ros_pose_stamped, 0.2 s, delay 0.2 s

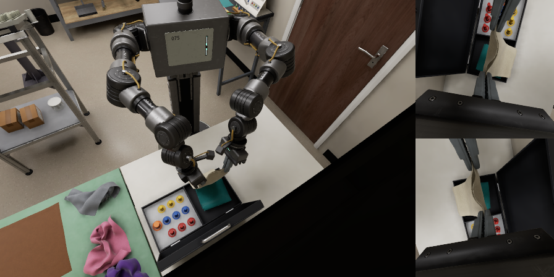R 705 -90 1073, 12 35 -93, 95 24 21, 3. L 677 17 1073, 27 -25 -93, -95 -25 -21, 3. Base. Camera 995 -181 1835, -52 18 -84, 26 96 5
right_pose: {position: {x: 0.7047, y: -0.0899, z: 1.0734}, orientation: {x: -0.589, y: -0.786, z: -0.179, w: 0.058}}
right_gripper: {position: 0.0025}
left_pose: {position: {x: 0.6772, y: 0.0170, z: 1.0731}, orientation: {x: 0.767, y: -0.614, z: 0.186, w: 0.013}}
left_gripper: {position: 0.0026}
base: {forward: 0.0000, left: 0.0000, turn_left: 0.000}

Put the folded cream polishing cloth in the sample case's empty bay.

right_pose: {position: {x: 0.7212, y: -0.0849, z: 1.0680}, orientation: {x: -0.587, y: -0.786, z: -0.187, w: 0.051}}
right_gripper: {position: 0.0000}
left_pose: {position: {x: 0.6931, y: 0.0228, z: 1.0676}, orientation: {x: 0.764, y: -0.615, z: 0.193, w: 0.002}}
left_gripper: {position: 0.0000}
base: {forward: 0.0001, left: 0.0000, turn_left: 0.000}
